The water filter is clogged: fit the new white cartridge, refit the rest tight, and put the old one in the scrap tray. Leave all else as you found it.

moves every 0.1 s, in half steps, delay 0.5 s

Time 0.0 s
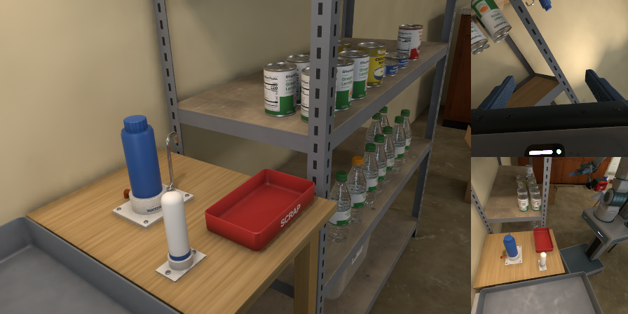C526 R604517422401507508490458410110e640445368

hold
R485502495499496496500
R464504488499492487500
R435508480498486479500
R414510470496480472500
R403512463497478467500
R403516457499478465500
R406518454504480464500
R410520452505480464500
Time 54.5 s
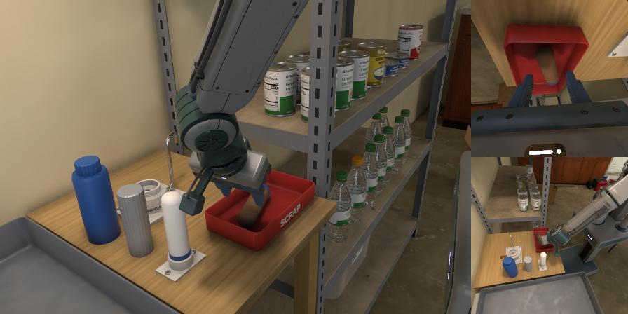C526 R498589394515583553412487545050e534475329

R463472464464550546500
R463472464462550543505
R463470464459548538500
R464472466458544532500
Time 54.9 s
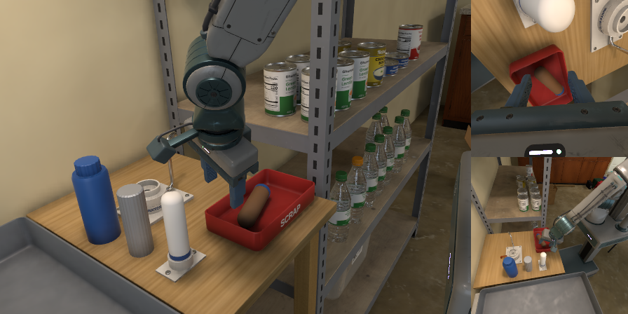C526 R491583387496592540438466571056e544464333

R473478474466534524500
R483484482476522515500
R492492490486512507500
R496496497495504503500
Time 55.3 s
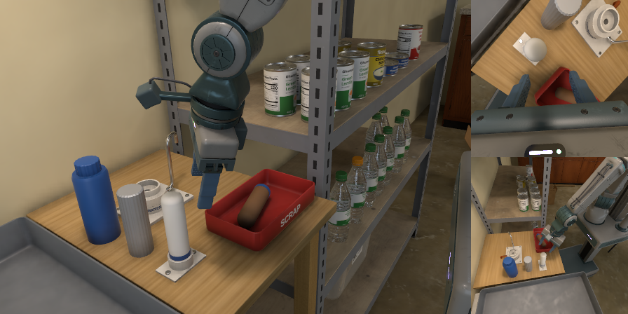C526 R482576378472594518487477596061e551456342

hold
hold
R492522500
R482546500
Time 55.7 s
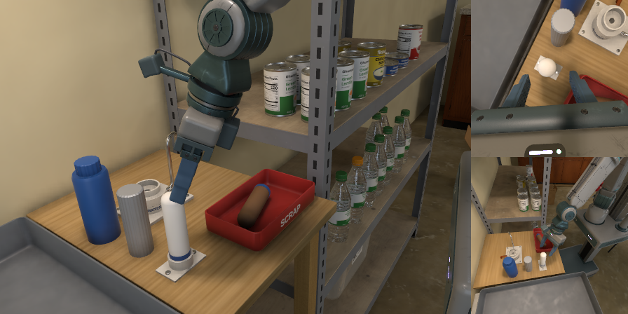C526 R477572373461592506510498599061e556452353

R471564502
R469568502
R475556501
R485536501
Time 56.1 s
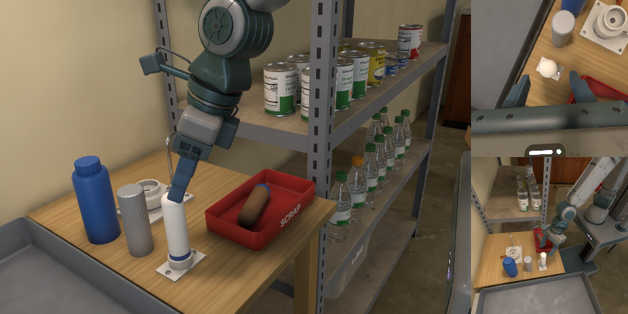C526 R476572373460591505512500599061e556452354

R494518501
R498508500
hold
hold
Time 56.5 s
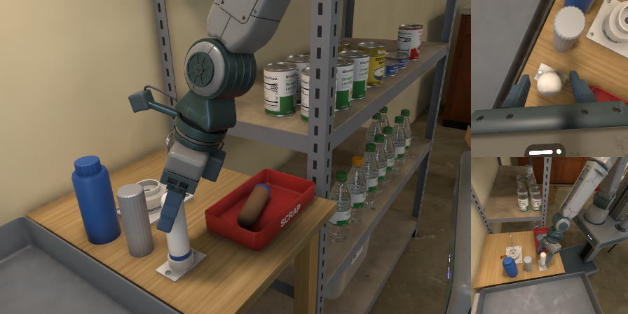C526 R470585373460592505512500599061e545459358

R500498502500500500460
R500500502500500500460
R500500500500500500460
R502500500500500500490
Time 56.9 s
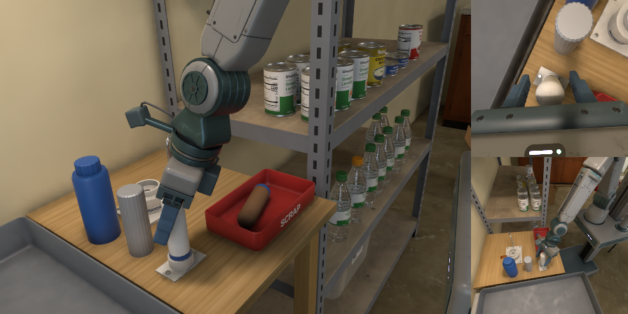C526 R469589373460592505512500599061e540462360

R502500500500500500490
R500500500500500500490
hold
hold
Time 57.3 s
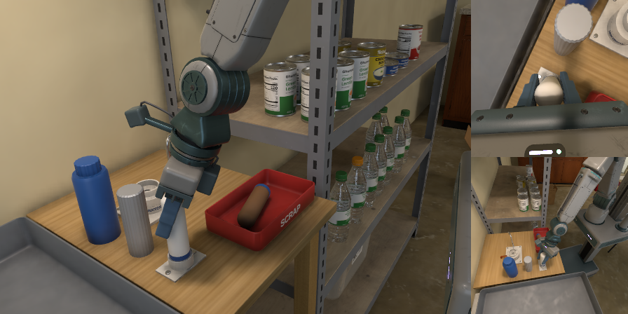C526 R469589373460592505512500599032e540462360

hold
hold
R500478500
R500454500
R499444506
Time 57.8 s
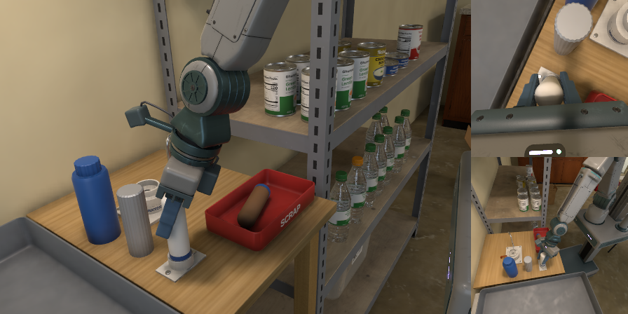C526 R469589373460592505512500599032e540462360

R495450513500498500500e526482483
R486464528500496500500e513492499
R477474542500494500500
R468478565500492500500
R460476582500488500500
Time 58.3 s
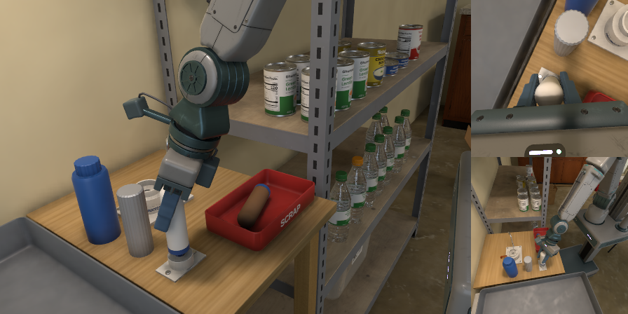C526 R468586373460592505512500599032e543460358

R457476589500488500500
R456476591500488502500
R457478589500488502500
R459476587500488500500
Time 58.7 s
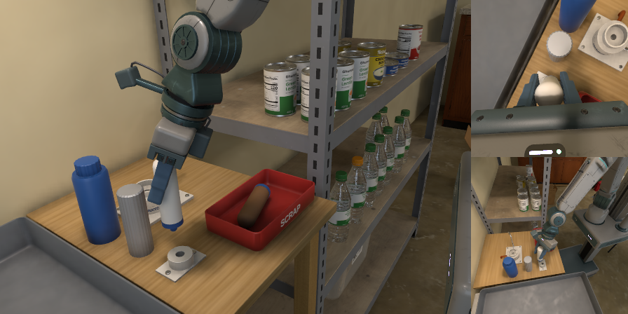C526 R466576378460592504509500600032e546458358

R467482571500490500500
R475490552500492502500
R482502535
R488516526500498500500e481520512
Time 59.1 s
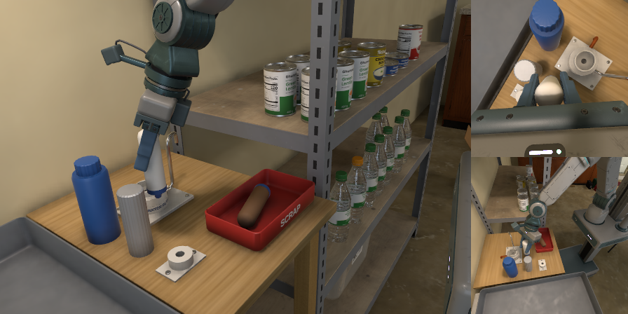C526 R457571397460592500500500600032e543461369

R493532513
R497540504
R500544500
R502540500
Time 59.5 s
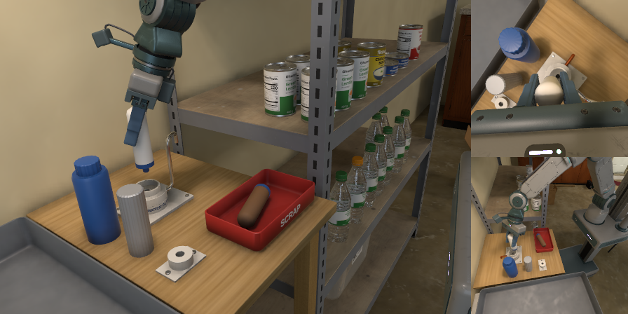C526 R450567412460592497493500600032e539467379

R500526500
hold
hold
R502498498
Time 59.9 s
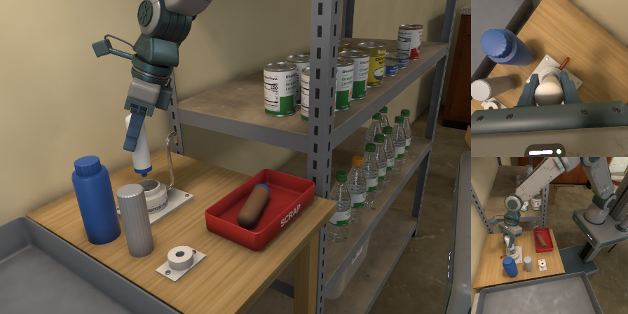C526 R448573416460592497492500600032e535471381

hold
R502500498
R502504498
R500512500
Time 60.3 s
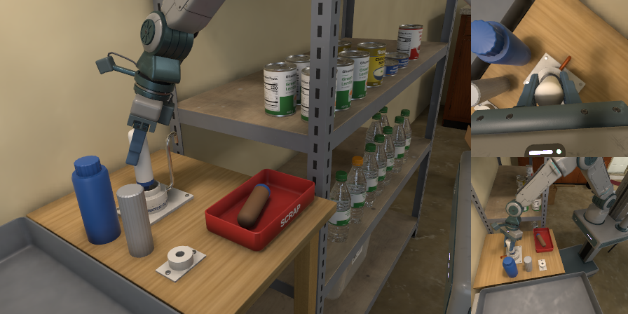C526 R448579416460592497492500600032e533473383

R500520500
R500522500
R502520500
R500512498
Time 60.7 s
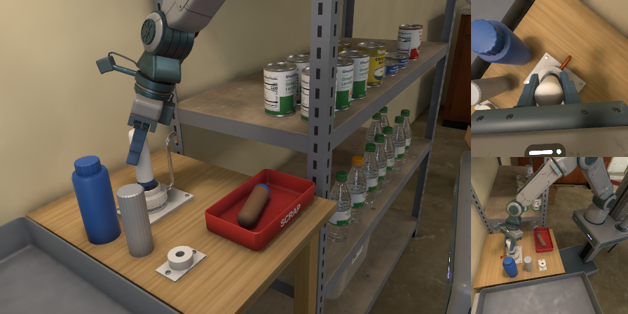C526 R448579415460592497492500600032e533473383

R500504498
hold
hold
R500504500500498500524
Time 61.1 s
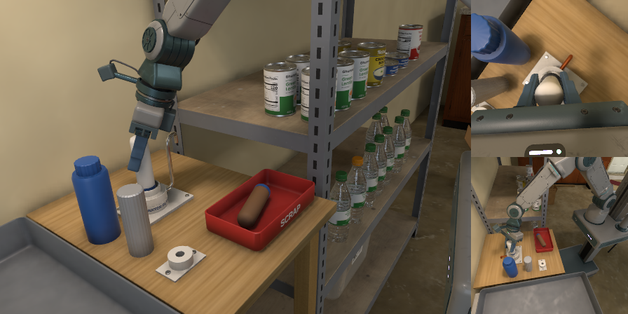C526 R448582415460592497492500600032e532475384

hold
R500502500
hold
hold
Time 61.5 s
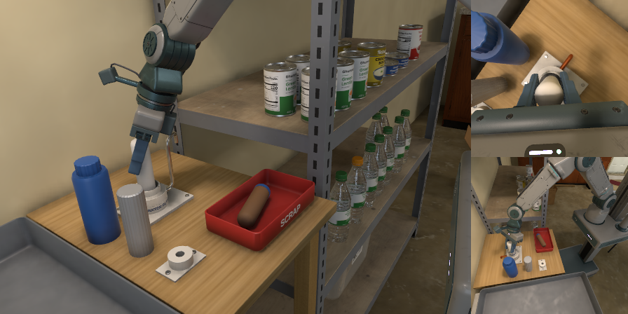C526 R448584415460592497492500600032e532475384

hold
R504476501
R510454500
R514438501
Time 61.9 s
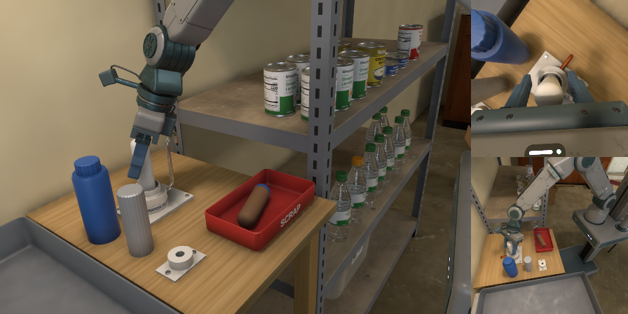C526 R448584415460592497491500600056e532476385

R512438501
R510446500
R511458498500502500500
R510466492
R510472484500504500500
